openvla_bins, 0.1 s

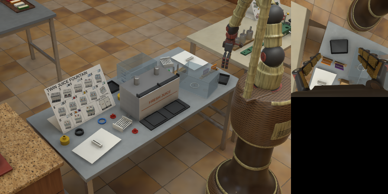R 584 -244 2735, -1 79 61, -39 56 -73, 128. Base. Camera 1616, 1 -79 -61

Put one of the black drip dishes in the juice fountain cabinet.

127 132 131 128 128 128 247 128 128 128
